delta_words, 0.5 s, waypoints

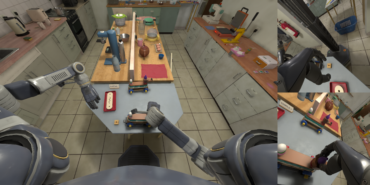R 76 604 262, -1 100 0, 17 0 98, 18, tips 10 28 124, 25 59 126, 6 63 125, -10 40 61, -21 40 55. L -302 552 299, 1 100 0, -52 1 86, 45, tips 15 -17 124, 24 -77 126, 6 -77 125, -10 -40 66, -21 -39 59. Base. Head 0 54. Camera 794, 0 82 58, 100 0 0

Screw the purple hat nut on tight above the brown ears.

R near 1 cw 18 close 16t512529489i497486495m499486494r500501496l500501496 L right 0 open 1t500500500i500500500m500500500r500500499l500500500 B500500500 E500500
